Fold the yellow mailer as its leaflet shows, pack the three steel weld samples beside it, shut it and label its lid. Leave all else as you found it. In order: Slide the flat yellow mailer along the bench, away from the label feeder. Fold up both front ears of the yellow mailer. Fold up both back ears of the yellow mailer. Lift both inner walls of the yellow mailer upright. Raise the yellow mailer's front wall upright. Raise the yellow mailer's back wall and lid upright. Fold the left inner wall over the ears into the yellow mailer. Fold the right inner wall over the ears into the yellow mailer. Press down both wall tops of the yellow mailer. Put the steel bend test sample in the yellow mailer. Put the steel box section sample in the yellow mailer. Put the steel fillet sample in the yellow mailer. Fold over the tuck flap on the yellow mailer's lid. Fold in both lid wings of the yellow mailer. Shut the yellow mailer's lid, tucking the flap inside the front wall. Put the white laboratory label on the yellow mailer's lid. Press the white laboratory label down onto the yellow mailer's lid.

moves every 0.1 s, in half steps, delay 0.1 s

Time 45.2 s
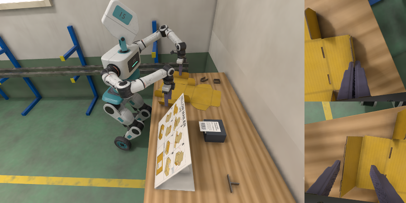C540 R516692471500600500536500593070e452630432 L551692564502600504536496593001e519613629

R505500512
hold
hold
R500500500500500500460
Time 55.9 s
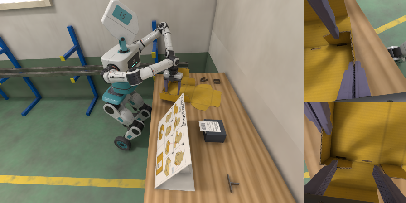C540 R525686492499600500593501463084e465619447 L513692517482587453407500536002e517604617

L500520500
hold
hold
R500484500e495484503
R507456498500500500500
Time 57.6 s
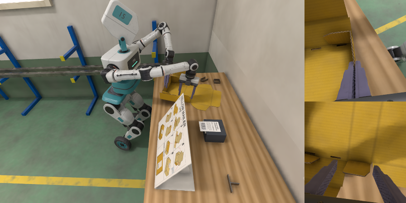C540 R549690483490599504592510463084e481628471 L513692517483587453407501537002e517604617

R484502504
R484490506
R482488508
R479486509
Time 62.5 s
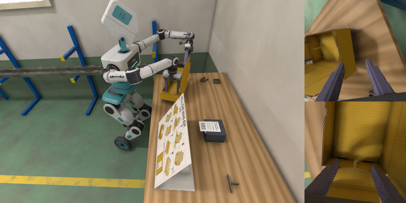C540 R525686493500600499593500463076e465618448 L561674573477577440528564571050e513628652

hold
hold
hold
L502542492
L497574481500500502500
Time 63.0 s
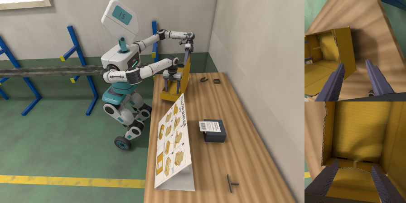C540 R525686493500600499593500463076e465618448 L561674573477577440528564571050e513628652

L488558458
L479518437e510496484
L475500428e509486482
L475504428e512492478
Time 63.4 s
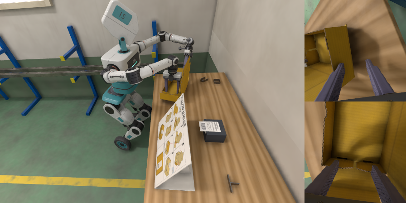C540 R525686493500600499593500463076e465618448 L558684565476576440528565571050e515631650

L477512434e512498478
L481516444e512498478
L483514452
L486512457502500500500
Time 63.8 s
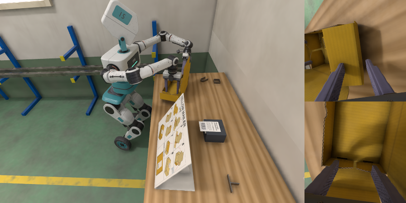C540 R525686493500600499593500463076e465617448 L553685551477577440528564571050e518630645

L485506455509500498500
L485502453518500492500
L490510465528494478500
L498522483536488464500e493430463
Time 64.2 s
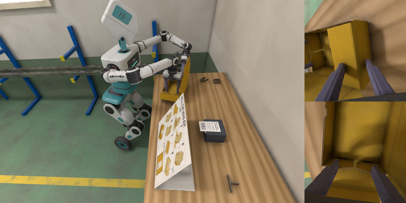C540 R525686493500600499593500463076e465617448 L549686541479581445529559575050e520627639

L506530491535484449500e486418459
L511536490535484437500e479410443
L517536490528486431497
L521532491520490429500
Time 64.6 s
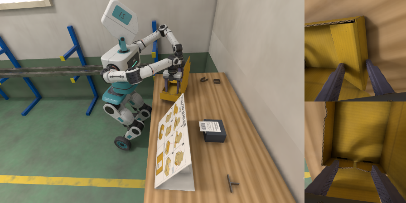C540 R525686493500600499593500463076e465618448 L550691538517593468535524590050e517610629

L525522490504494433490
L528508488493498438500e511510455
L531500485483500444503e536558486
L530498487478500449490e544578497
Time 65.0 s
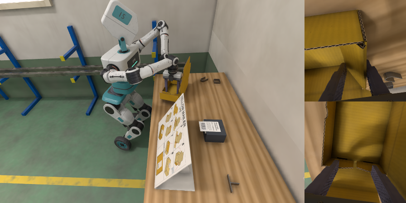C540 R525686493500600500593500463076e465618448 L554695538563574477536499593041e515601614

L522498493482500467489e530562503
L516500504491498485476e515536514
L515500514e508524525
L515502516500498498466e506518526
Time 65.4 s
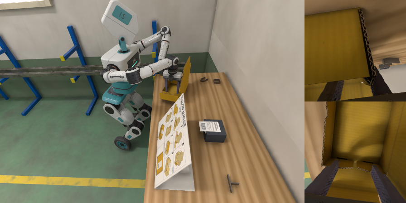C540 R525686493500600500593500463076e465618448 L557694536578553468537501593043e521613615

L509502506e502510517
L508502508502498500495e500504508
hold
L509504506
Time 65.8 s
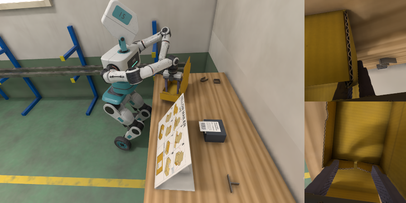C540 R525686493500600500593500463077e465618448 L559694539578553468538501593011e522615620

L509510506
L507520506
L507532506
L507542506
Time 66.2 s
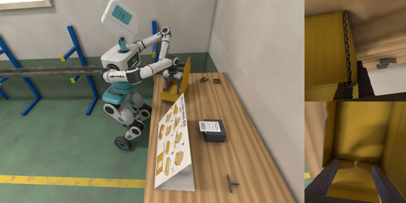C540 R525686493500600500593500463077e466618448 L559694539579553468537501593009e522616620

L507548506
L505546503
L505546505
hold
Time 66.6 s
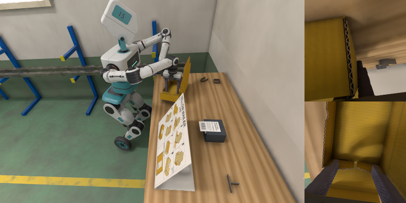C540 R525686493500600500593500463077e466618448 L559696539580551468537500593009e523618619

L505542505
R499526498 L507536504500498500500
R499504498 L507526504
R499476498501498502474 L507516504
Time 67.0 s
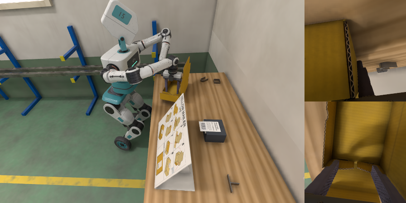C540 R525686493500600500593500463076e466618448 L559697539578554469537500593009e523617619

R487440493510480494500 L507512504
R471414484518456486500
R466426471516442485500
R473450460509436490500
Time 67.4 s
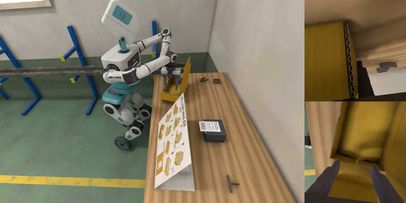C540 R521675491503600507598498479060e459615442 L559697539578554469537500593009e523617619

R479472451503434495500
R485484445500434494500
R486490443498436493500e472508479
R486490443496436493500
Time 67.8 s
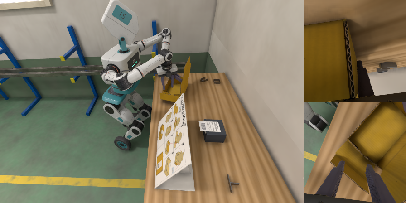C540 R516666481506599513596491527050e450618434 L559697539578554469537500593009e523617619

R491494444494434492500
R499504446493434494500
R511516449493434494500
R522526454493436494500
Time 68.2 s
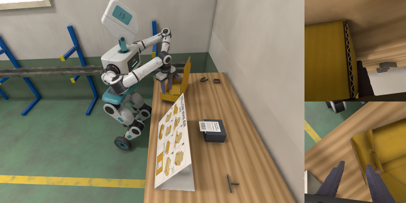C540 R514665469505599512571488569050e446620431 L559697539578554469537500593009e523617619

R521526464493448496500
R517518475494464499500
R510510486496480499500
hold
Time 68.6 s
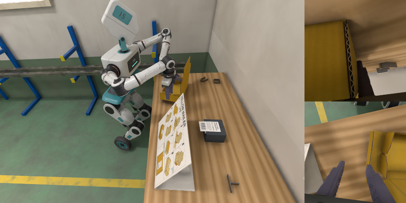C540 R517669461504599510539489591050e447624431 L559697539578554469537500593009e523617619

hold
hold
R500514492
R496530483502500499500
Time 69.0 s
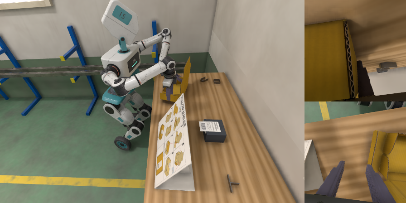C540 R518670461504600509536490593050e448624431 L559697539578554469537500593009e523617619

R499552489511500497500e474522481
R506564510520500493500e470534478
R518548542537500485500
R530524569553500478500
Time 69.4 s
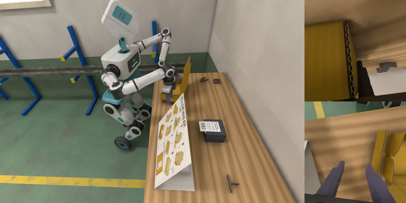C540 R518680460507598517536482592050e443629427 L559697539578554469537500593009e523617619

R534514579562500476500
R534514577560502476500
R529514565539502485500
R523514555
